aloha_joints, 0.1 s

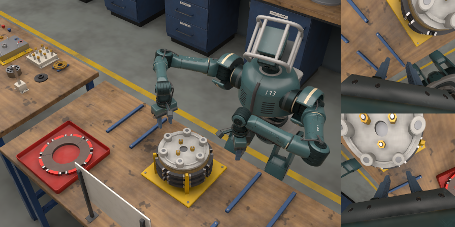R joints 108 56 -93 101 -78 99 154, 450 -276 235, 0 0 -100, 95 -30 0, 44. L joints 100 30 -79 107 -78 102 -151, 397 85 241, 1 1 -100, -77 -64 -1, 44. Torso joints 357. Base. Camera 1388 624 1490, -54 -50 -68, -66 75 -3
[1.738, 0.525, -1.387, 1.876, -1.354, 1.786, -2.635, 0.40, 1.882, 0.982, -1.625, 1.771, -1.359, 1.731, 2.682, 0.40, 0.357, 0.000, 0.000, 0.000]

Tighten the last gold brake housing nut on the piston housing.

[1.739, 0.525, -1.387, 1.876, -1.354, 1.787, -2.635, 0.40, 1.896, 1.126, -1.612, 1.824, -1.368, 1.778, 2.597, 0.40, 0.357, 0.000, 0.000, 0.000]
